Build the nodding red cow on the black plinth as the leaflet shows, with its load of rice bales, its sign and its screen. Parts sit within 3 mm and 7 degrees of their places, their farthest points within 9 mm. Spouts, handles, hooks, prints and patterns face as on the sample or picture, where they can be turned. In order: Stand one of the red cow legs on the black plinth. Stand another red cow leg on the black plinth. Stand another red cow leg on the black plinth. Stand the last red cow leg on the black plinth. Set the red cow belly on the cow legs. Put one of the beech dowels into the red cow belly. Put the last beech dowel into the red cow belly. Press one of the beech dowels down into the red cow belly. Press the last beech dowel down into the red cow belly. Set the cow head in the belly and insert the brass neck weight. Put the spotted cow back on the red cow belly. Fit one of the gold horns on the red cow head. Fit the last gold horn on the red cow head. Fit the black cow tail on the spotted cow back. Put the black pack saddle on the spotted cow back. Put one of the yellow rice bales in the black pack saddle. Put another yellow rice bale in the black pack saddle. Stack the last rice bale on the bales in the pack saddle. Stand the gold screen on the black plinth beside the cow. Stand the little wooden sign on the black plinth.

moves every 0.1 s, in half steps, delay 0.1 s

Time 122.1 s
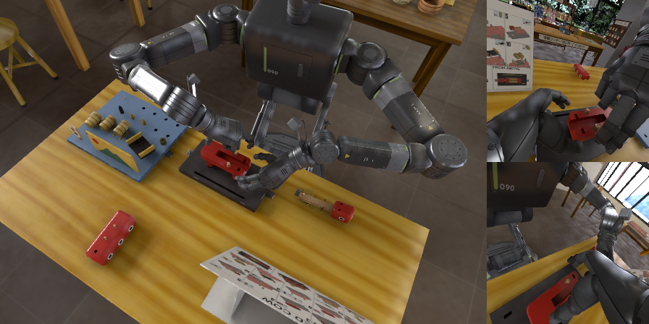C557 R491697393500599512600500500096t515488623i524606624m506606625r490541566l479539560e420668442 L505706377435561545553493584075t515498625i524409626m507409625r490460565l479461559e628682372

hold
hold
hold
L498500504
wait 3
R500486503500508500500t500510501i500495501m501494500 L510478497t500499500i500501500m500501500
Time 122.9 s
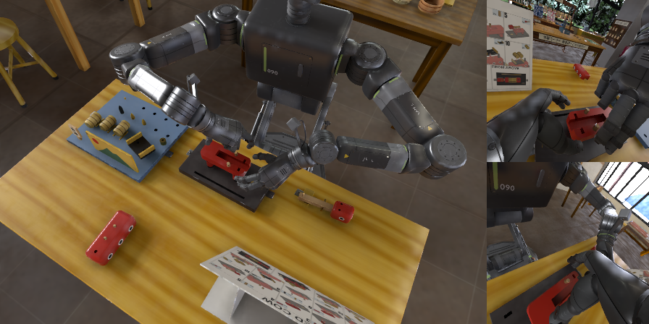C557 R491697393500599512600500500096t515488623i524606624m506606625r490541566l479539560e420668442 L505706377435561546553493584075t515498625i524409626m507409625r490459566l479461559e628682372

R497476503498518501500t500516501i500489501m501488500 L527462489498498501500t500493500i500503500m500504500r500500499l500500499
R488478507496528501500t500515501i500488501m500488500 L559468478497494503500t500498500i500501500m500501500r500500501l500499500
R475490513496532501500t500513500i500489500m500488500 L587490470496492501500t500492500i500504500m500504500r500500499l500500499
R454502522497536503500t500513500i500489500m500488500 L603504465497494500500t500503500i500499500m500499500r500500501l500500501
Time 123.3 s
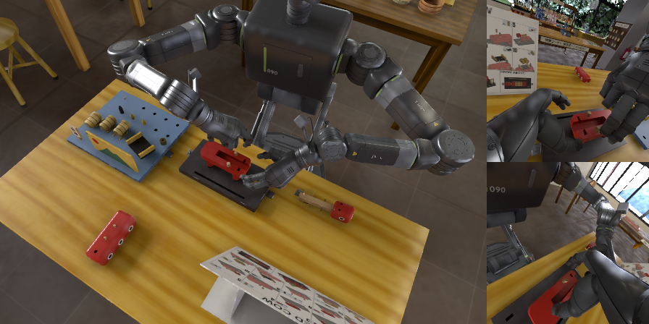C557 R489694394501599511599500485075t515503624i524594626m506594625r490541566l479539560e416666448 L513701374434561543551495586069t515494625i524411626m507411625r490460566l479461559e639677378

R437508528497536503500t500512500i500489500m500488500 L605510464498496501500
R418516533497536503500t500506500i500489500m500488500e460502600 L606514462498496501500
R407520537497534503500t500503500i500496500m500495500 L605516464
R402522541497530503500t500502500i500495500m500496500 L605518464499498498500
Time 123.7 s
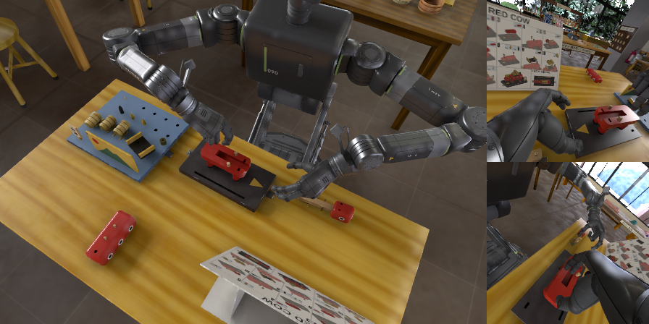C557 R475696399502600508592501460049t515515624i524580626m506579625r490541566l479539560e408667468 L535704366432562540548496588071t515496625i524410626m507410625r490460566l479461560e656672395

R402526541497528503500i500499500m500499500 L606518465497498500500
R404526540497528503500t500507499i500496499m500496499r500500498l500501498 L606518465
R406528540498532501500t499500500i500498500m500499500r499500500l500501500 L605518464498498501500
R414530537497534503500t500504500i500496500m500497500r499500500l500500499 L602518466498496501500
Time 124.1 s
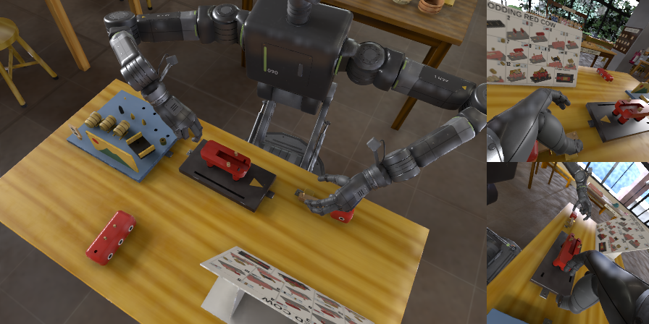C557 R453703408502600505579501439041t515520624i524576625m506576625r490541565l479540559e406669490 L560708357431562537546497589072t515497625i524410626m507410625r490460566l479461560e664666409

R420532535497536503500t500497500i500500501m500501500r500500501l500499501 L597520467497496500500e520488543
R435530527497536503500t500498500i500501500m500501500 L573526476497496500500e513500528
R450530520497536503500 L545530486496496501500e505502516
R469532512497536503500 L519522495
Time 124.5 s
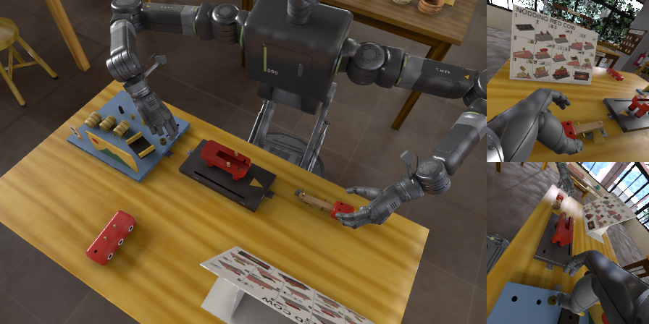C557 R440708414502600502563501423043t515518624i524576626m506576625r490540566l478539559e408668506 L575713352429562534543499590072t515497625i524410626m507410625r490460566l479461560e667665416

R484536508497534503500
R494540502497528503500
R498540501498520501500
R500526500
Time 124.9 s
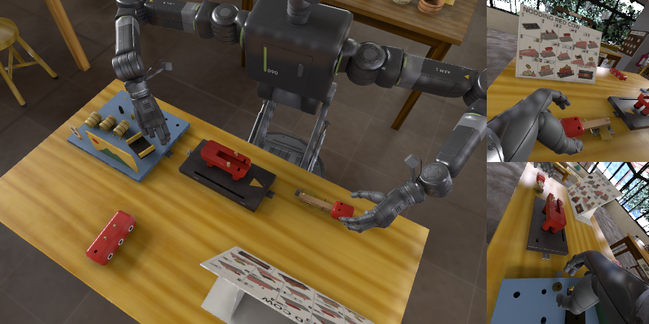C557 R436716415501600500545500411044t515517624i524576626m506576625r490540566l478539559e409668512 L576715351429562533542500591072t515497625i524410626m507410625r490460566l479461560e667665416

hold
L500498500
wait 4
R499500498 L499498498
hold
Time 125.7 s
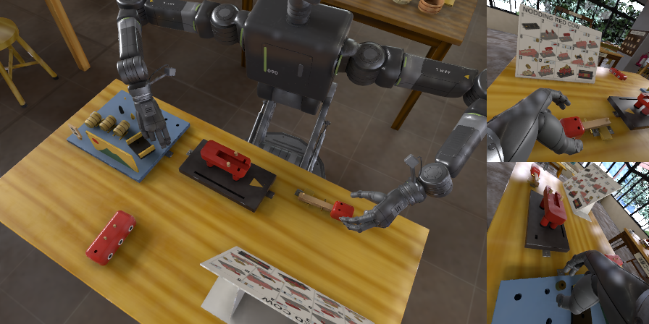C557 R436719415500600500542500409044t515517624i524576626m506576625r490540566l478539559e409669512 L576715351429562533542500591072t515497625i524410626m507410625r490460566l479461560e667665415

R497500500
hold
hold
R500498500
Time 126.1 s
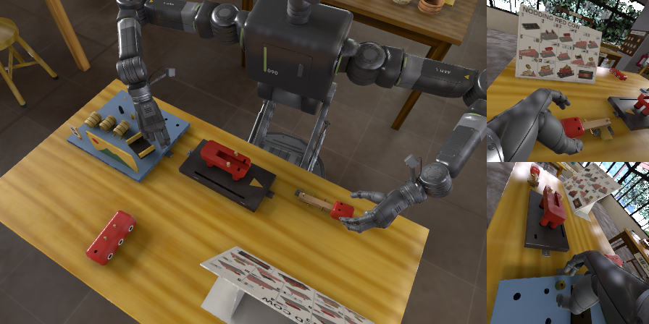C557 R436719415500600500542500409044t515517624i524576626m506576625r490540566l478539559e409669512 L576715351429562533542500591072t515497625i524410626m507410625r490460566l479461560e667665415

R500504500t500505500i500495500m500496500 L500506500500498500500t500496500i500504500m500505500
R501512502498502501500 L500516500
R500520503i500495500m500496500 L498528501501498502500i500504500m500505500
R500520503t500504500i500494500m500496500 L500536500t500496500i500505500m500505500
R500514500i500494500m500496500 L500534500m500505500
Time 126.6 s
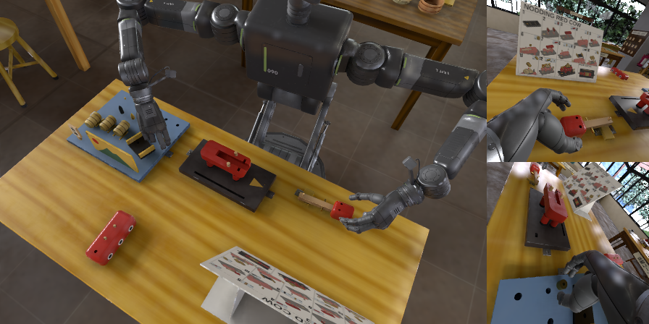C557 R436722415500600500542500409035t515522624i524571626m506572625r490540566l478539559e409669512 L576719351428562532541500591064t515493625i524414626m507416625r490460566l479461560e667666414

R500506500t500503500i500494500m500496500 L500526500t500496500i500505500m500505500
Rt500504500i500494500m500496500 L500516500t500496500i500505500m500505500
Rt500504500i500494500m500496500 L500506500t500496500i500505500m500505500
Rt500504500i500494500m500496500 Lt500496500i500505500m500505500
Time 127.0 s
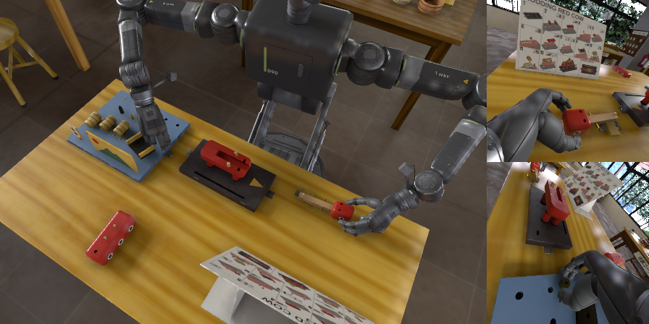C557 R436723415500600499542500409023t515527624i524562626m506566625r490540566l478539559e409669512 L576724351428562532541500591051t515488625i524421626m507423625r490460566l479461560e666666413

Rt500504500i500494500m500496500 Lt500496500i500505500m500505500
Rt500504500i500494499m500496500 Lt500496500i500505500m500505500
Rt500504500i500494499m500496500 Lt500495500i500505500m500505500
Rt500499500i500499499m500496500 Lt499500500i500505500m500501500
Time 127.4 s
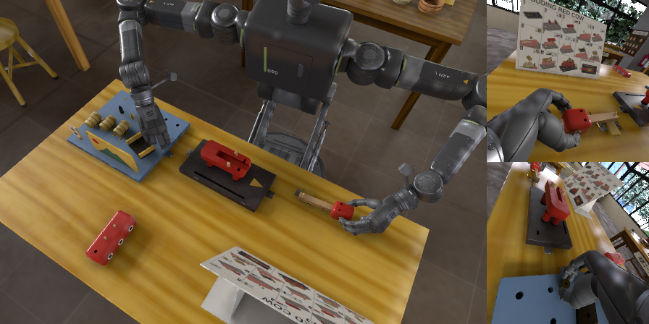C557 R436723415500600499542500409015t515529625i524557626m506562625r490540566l478539559e410669512 L576724351428562532541500591043t515485625i524427626m507428626r490460566l479461560e666666413

Rm500496501 Li500506500
Ri499500500m500495500 Lt500493499i500503499m500504499r500500499
Rm500495500 Lt501481496i499506498m499508497r500500497l500500498
Rt501512498i499496499m500497498r500500499l501501499 Lt503472494i499510497m499512496l501500497
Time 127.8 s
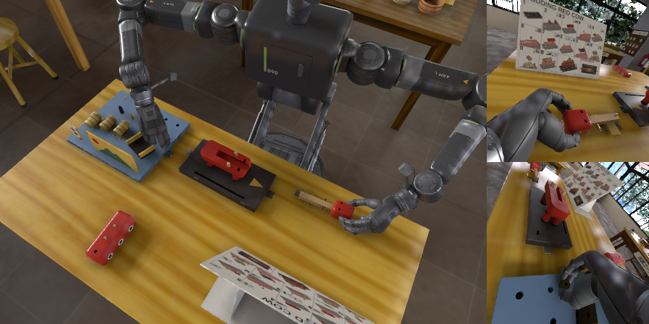C557 R436723415500600499542500409015t515527625i524557625m506558626r490540566l478539559e410669512 L576724351428562532541500591041t515485625i524430626m507429625r490459566l479461560e666666413

Rt502521494i499492497m499494496r500500497l501501498 Lt503472493i498512497m499513495r500500497
Rt502526492i498490496m499492495l501500497 Li498513497m500514496r500500497l501499497
Rt501518494i498492497m499492496r500500497l501500497 Lr500500497
Rr500500497 Li499514497r500500497l500500498
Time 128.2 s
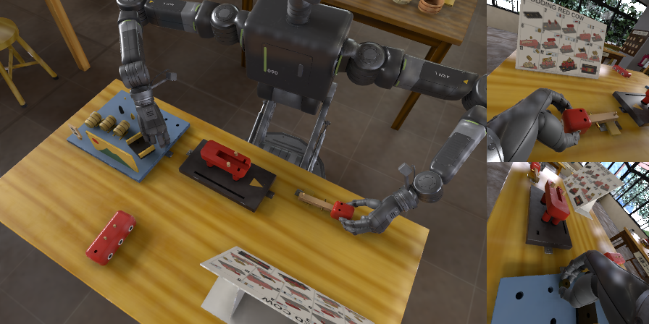C557 R436723415500600499542500409010t515532624i524557625m506558625r490540563l479539557e410669512 L576724351428562532541500591039t516482624i523429625m506429625r490460562l479460556e666666413

Rr500500497l500500498 Lr500500497l500500498
Rr500500497l500500498
R500486500501498502500 L500486500t501473494m499514495r500499497l500499498
R500464500501494502500t500516495r500501497l500501498 L500462500
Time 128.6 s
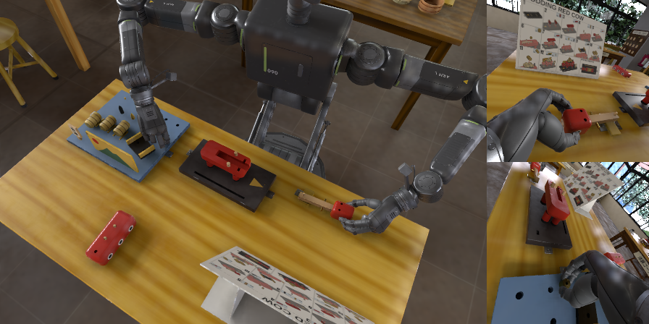C557 R436723415500600500542500409011t515532624i524557625m505558625r490540560l479539554e409669512 L576724351428562532541500591039t516482624i524429626m507429626r491460559l479460553e666666413

R512448496500486500500 L498432501500502500500
R531444488500474500500 L497406500502504499500t502473493r499499499l500499499
R554442477500466500500r499501498l500501498e485498447 L484398503502504499500
R572438467500470500500 L460408512502506499500
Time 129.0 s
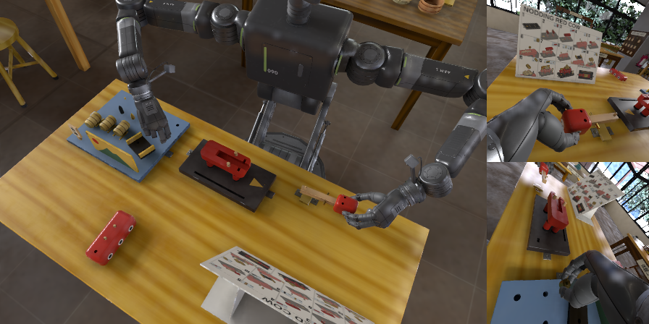C557 R440713414499600500553500415011t515532624i523557625m505558625r491541557l479540553e408669506 L576709351429562534543499590039t515483624i524430625m506429625r490458557l478459552e667664416

R582436464500474500500 L434426520503506500500r500499499l500499499
R587438465502478499500 L413450530504506499500
R589438464502480499500 L400470532
R589438464499480498500e503482399 L395482536503502500500
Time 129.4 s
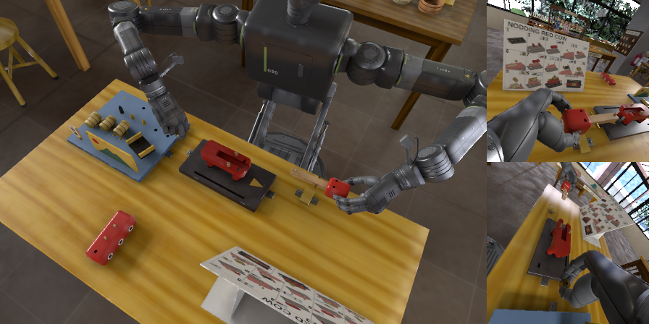C557 R457700406499600500568501427011t515532624i523557625m505558625r490542556l478541551e406667487 L561696356432562538546497589038t515483624i524430626m506429625r490457556l478458551e664666409

R587442465499476498500e510474399 L394490538501502502500
R582446467500472500500 L394496538500502500500
R562466475500472500500 L395498536502502499500e441522419
R535490487499474498500 L394500538e433518418
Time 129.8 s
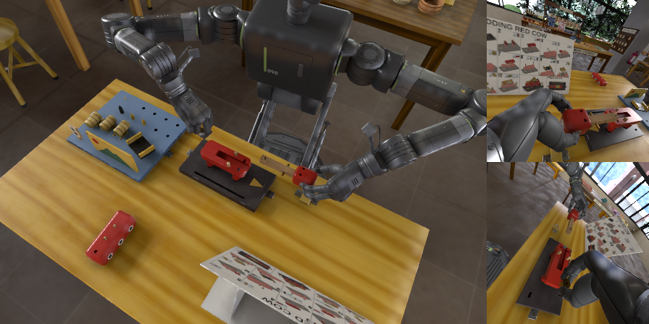C557 R475689399499600500580501440011t515532624i523557625m505558625r490542556l478541551e409663467 L539695363432562540548496588038t515483624i524430626m506429625r490457556l478458551e655671393

R510506497499482498500t500517494i498490496m500491495r500501500l500501500 L395504536502502499500
Rt500516495i498491496 L397508538503504500500
L419520530503504500500
R500498503m501491496 L459536516
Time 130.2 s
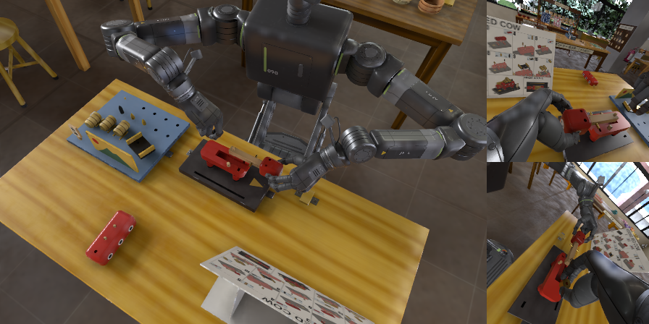C557 R478690398500600500586500449011t514531624i523556625m505558625r490542556l478542551e409664465 L518696370434562543550494586038t515483624i524430626m506429625r490457556l478458551e639676378

L489536506500502500500
L501520502
hold
hold
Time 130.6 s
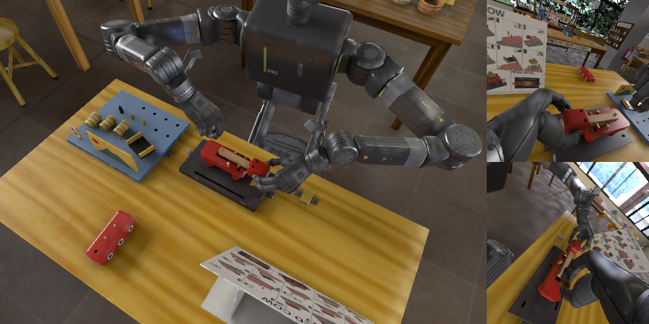C557 R478690398500600500586500449011t514531624i523556625m507558625r490543556l478542551e409664465 L515702372435562544552494586038t515483624i524430626m506429625r490457556l478458551e637679377

hold
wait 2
R503498503
L503496503
R501498504
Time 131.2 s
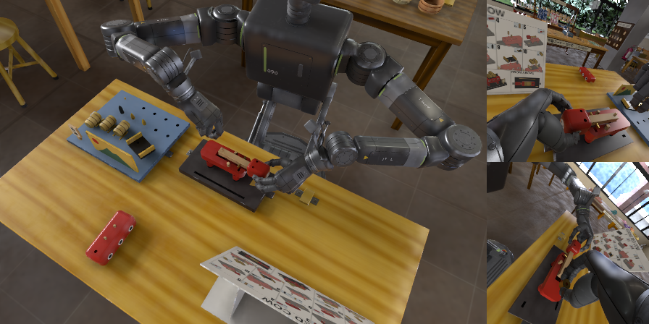C557 R478690398500600500586500449011t513531624i523556625m507558625r490543556l478542551e409664465 L515702372435562544551494586038t515483624i524430626m506429625r490457556l478458551e638679377

Rt503517494i499493497
hold
hold
L501502502501496502500
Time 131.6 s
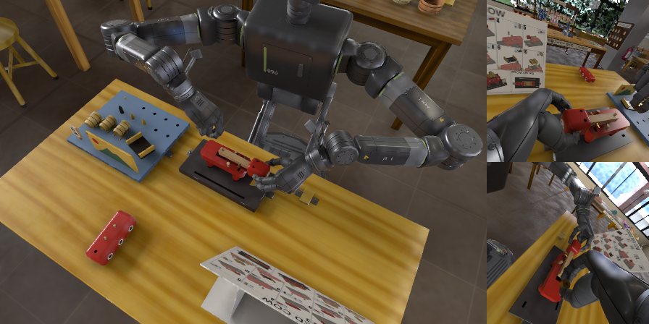C557 R478690398500600500586500449011t514531624i524556625m507558625r490543556l478542551e409664466 L515702372435562544551494586038t515483624i524430626m506429625r490457556l478458551e638679378

L500506503501494502500
L501508504501494502500
L500504503t503473493
L501504502
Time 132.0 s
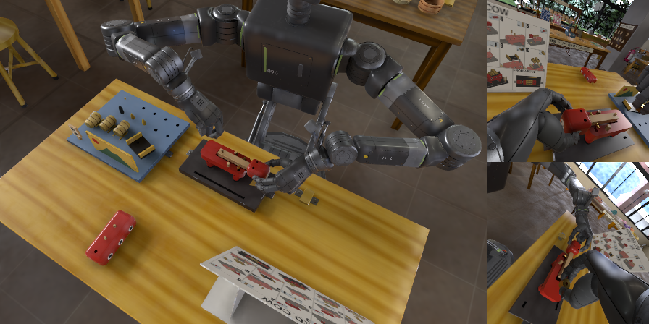C557 R478690398500600500586500449011t515531624i524556625m507558625r490543556l478542551e409664466 L515703372432561542548494587038t515482624i524430626m506429625r490457556l478458551e638680378

L501502502
L501504502
L501506502
L500508503
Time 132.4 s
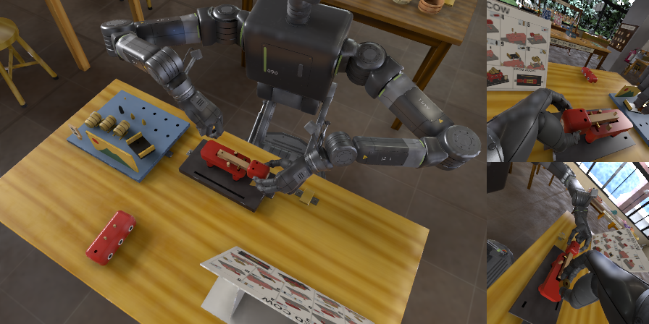C557 R478690398500600500586500449011t515531624i524556625m507558625r490543556l478542551e409664466 L515704372432561542548494587038t516482624i524430626m506429625r490457556l478458551e638680378

L500508503
L500508503
L501508502
L501506502
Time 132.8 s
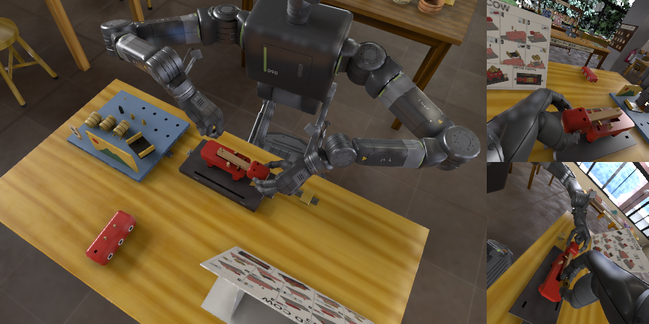C557 R478690398500600500586500449011t515531624i524556625m507558625r490543556l478542551e409664465 L515706372432561542548494587038t516482624i524430626m506429626r490457556l478458551e638681378

L500504503
L500502503
L500502503
hold
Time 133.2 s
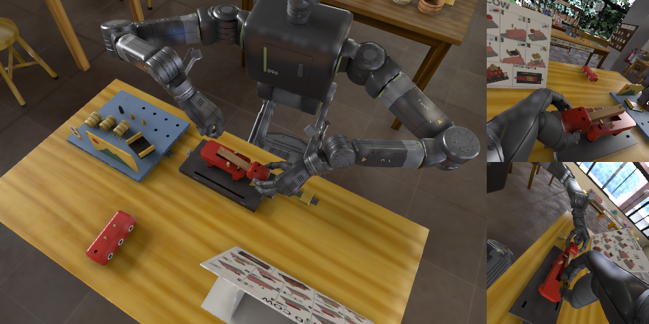C557 R478690398500600500586500449011t515531624i524556625m507558625r490543556l478542551e409664465 L515707372432560542548494587038t516482624i524430626m506429626r490457556l478458551e638682379

hold
hold
Rt503517495 L498492504491502486500
L495486504483504473500e470472473
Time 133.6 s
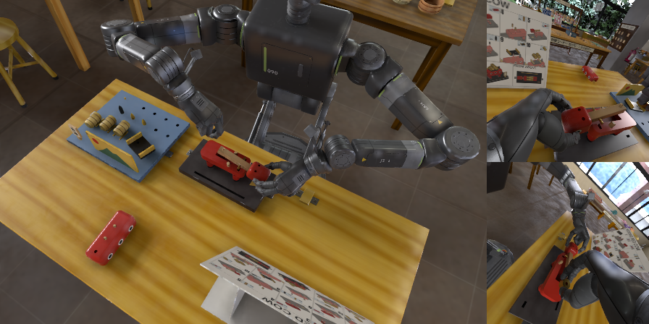C557 R478690398500600500586500449011t515531624i524556625m507558625r490543556l478542551e409664465 L515707372433561542548494587038t516482624i524430626m506429626r490457556l478458551e637681378

L495482504479506468500
L495482504482506468500t500473494
L497480503488504479500
R501496502 L498478501
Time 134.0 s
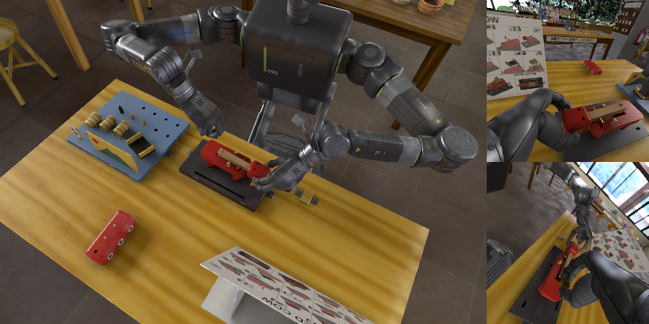C557 R478690398500600500586500449011t516531624i524556625m507558625r490543556l478542551e409664466 L515704372449579535551495586039t516483624i524430626m506429626r490457556l478458551e630675372

L501484502
hold
R501498502
hold
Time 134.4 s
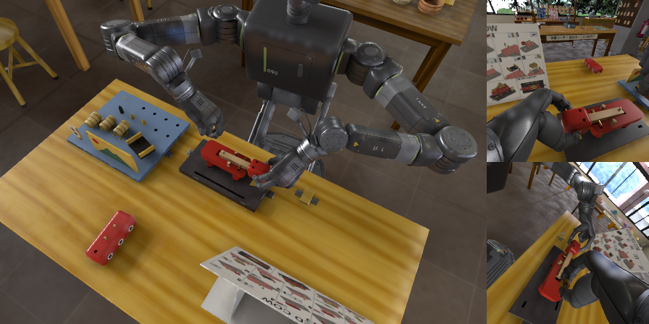C557 R478689398500600500586500449011t516531624i524556625m507558625r490543556l478542551e409664465 L515702372450580534551495586039t515483625i524430626m506429625r490457556l478458551e630674372

hold
L501500502504498507500
L504502502509496514500
L505504503509496511500
L503502503505498506500
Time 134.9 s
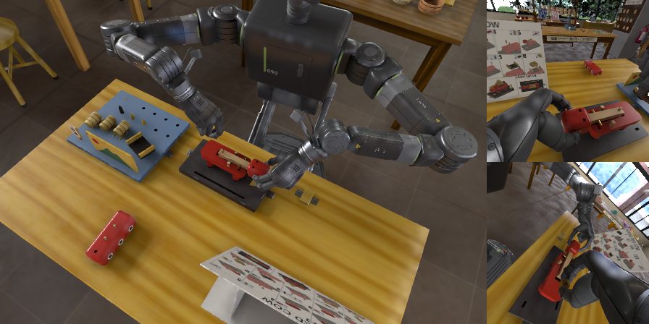C557 R478690398500600500586500449011t516531624i524556625m507558625r490543556l478542551e409664465 L515703372445575536549494587039t515483625i524430626m506429625r490457556l478458551e632676374

L500504503
L500504500
L501504502
L501504502
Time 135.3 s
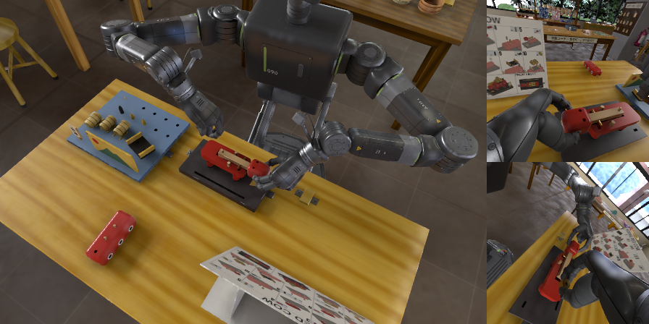C557 R478690398500600500586500449011t516531624i524556625m507558625r490543556l478542551e409664465 L515704372444574537549494587039t515483625i524430626m506429625r490457556l478458551e633677374

L501506502
L501508502
L501508502
L501506502
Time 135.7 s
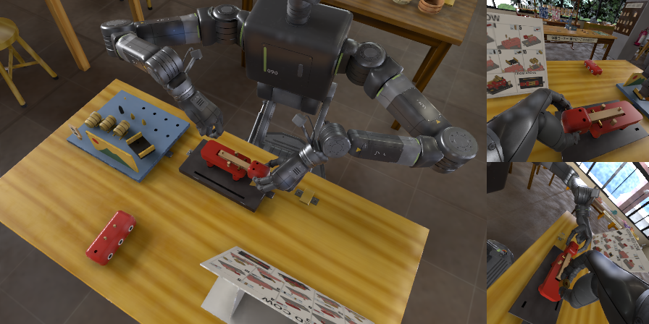C557 R478690398500600500586500449011t516531624i524556625m507558625r490543556l478542551e409664465 L515706372444574537549494587039t515483625i524430626m506429625r490457556l478458551e633677374

L501504502
L501502502
L500502503t503473493
hold
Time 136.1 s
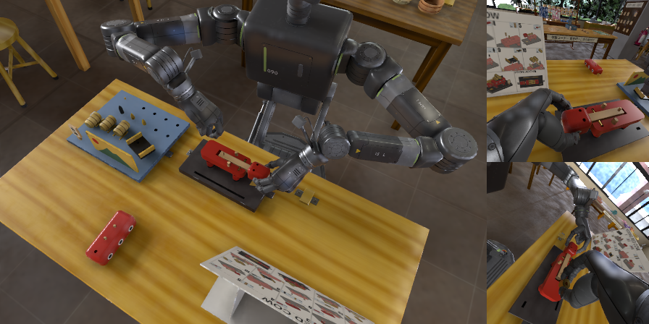C557 R478690398500600500586500449011t516531624i524556625m507558625r490543556l478542551e409664465 L515707372444574537549494587039t515483625i524430626m506429625r490457556l478458551e633678374

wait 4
L500498503
hold
hold
R511494494502500499500 L501498504
R522494482 L502498506
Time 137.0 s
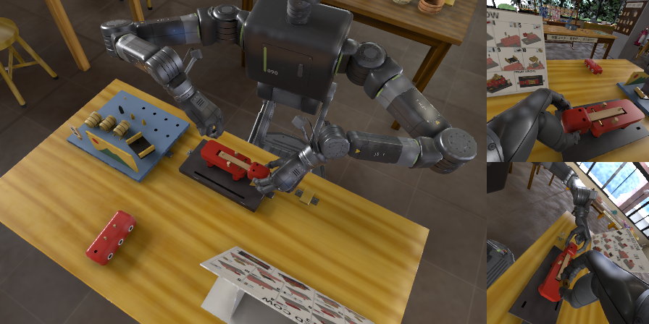C557 R478689398500600500586500449011t516531624i524556625m507558625r490543556l478542551e409664464 L515707372444574537549494587038t515483624i524430626m506429625r490457556l478458551e633678374

R537514467504500499500
R548538458
R539550468503500500500
R521544485502500499500t501520494m498489495
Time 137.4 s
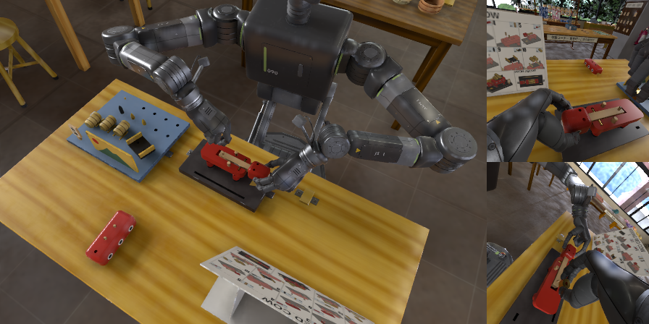C557 R486694391501600503586501449011t516531624i524556625m507558625r490543556l478542551e413666454 L515707373444574537549494587038t516483624i524430626m506429625r490457556l478458551e633678374

R506526498t501522492i498491497m498488494
Rt501517495i498493498m499490495
L500498503
Rt500516495
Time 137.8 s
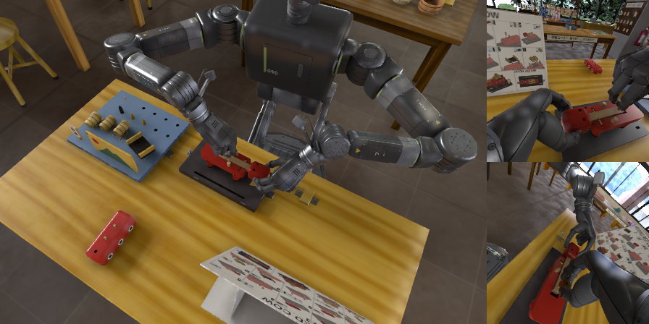C557 R487699389501600503586501449011t516532624i524557625m506558625r490543556l478542551e414668454 L515707373444574537549494587038t516483624i524430626m506429625r490457556l478458551e633678375

hold
R501500504
R499502506500500497500
R499504506
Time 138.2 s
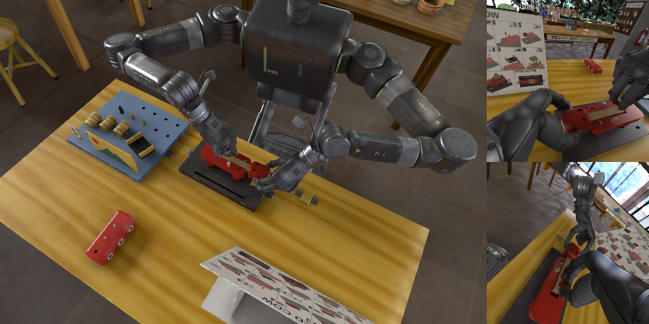C557 R487699390501600503586501449011t515531624i524557625m506558625r490543556l478542551e413668454 L515707373444574537549494587038t516483624i524430626m506429625r490457556l478458551e633678375

R499502506
R500502503
R500504503
R501506502
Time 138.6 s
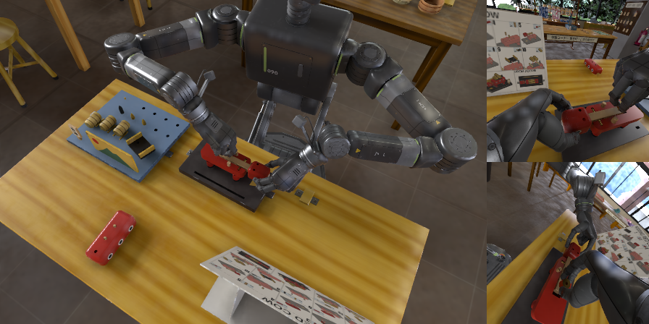C557 R487700390502600503586500449011t515531624i524557625m506558625r490543556l478542551e413669455 L515707373444574537549494587038t516483624i524430626m506429625r490457556l478458551e633678375

R501504502
R501502502
R500500503 Lt501473494i498514496
hold
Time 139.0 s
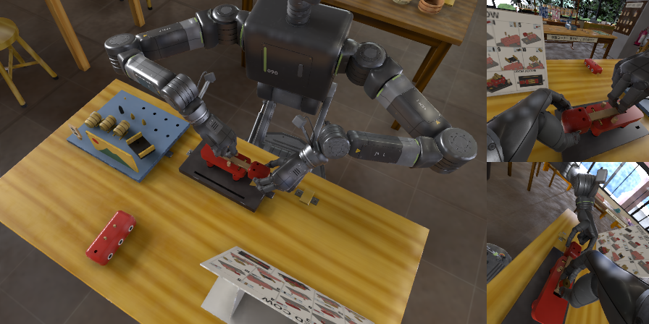C557 R487702390502600503586500449011t515531624i524557625m506558625r490543556l478542551e413669455 L515707373444574537549494587038t516483624i524430626m506429625r490457556l478458551e633678375

hold
hold
R500500503
R500504503
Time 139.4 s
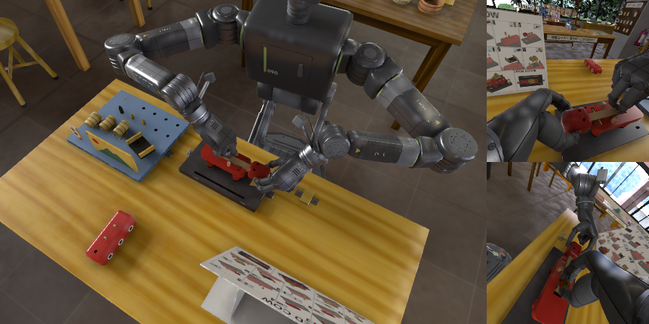C557 R487702390502600503586500449011t515531624i524557625m506558625r490543556l478542551e413669455 L515707373444574537549494587039t515483625i523430625m506430625r490457556l478458551e633678374

R500506503
R501504502
R500502500
Re500494500
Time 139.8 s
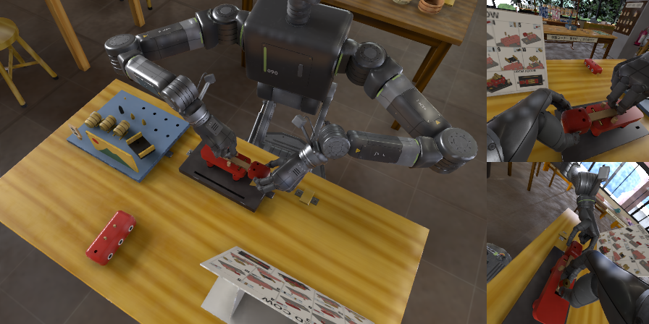C557 R487703390502600503586500449011t515531624i524557625m506558625r490543556l478542551e413670455 L515707373444574537549494587039t515483625i523430625m506430625r490457556l478458551e633678375

hold
R500498503
hold
Rt499509498i499496499m500495498 Lt501486498i499507499m500507498
R501498502t500499500i500499500m500499500 L500498503t501500500i500500501m500501500
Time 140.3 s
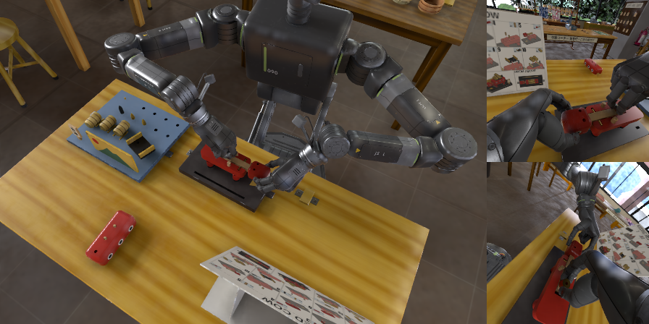C557 R487703390502600503586500449011t515531624i524557625m506558625r490543556l478542551e413669455 L515707373444574537549494587039t515483625i523430625m506430625r490457556l478458551e633678375

Ri500501500m500501500 Lt500501500i500499500m500499500
Rt500499500i500502500m500502500 Lt500501500i500498500m500498500
Rt500499500i500503500m500503500 Lt500501500i500498499m500498500
Rt500498500i500503500m500503500 Lt500502500i500497500m500497500
